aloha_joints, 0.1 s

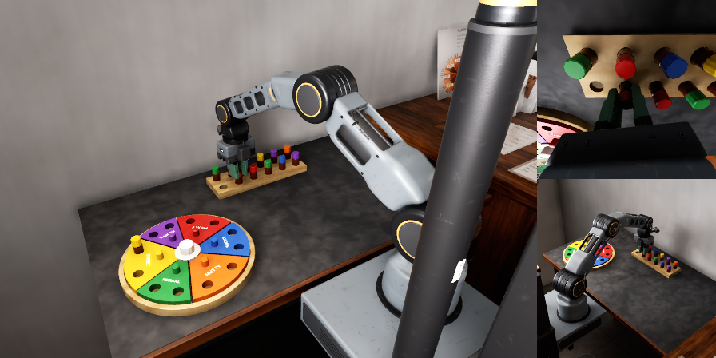R joints -11 50 67 0 63 1, 628 113 57, 0 0 -100, 17 -98 0, 19. Torso joints 480. Base. Camera -251 493 621, 74 -41 -53, -50 -87 -3
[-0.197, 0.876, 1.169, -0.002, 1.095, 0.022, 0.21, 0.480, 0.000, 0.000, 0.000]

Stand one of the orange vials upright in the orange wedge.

[-0.197, 0.863, 1.166, -0.002, 1.110, 0.022, 0.00, 0.480, 0.000, 0.000, 0.000]
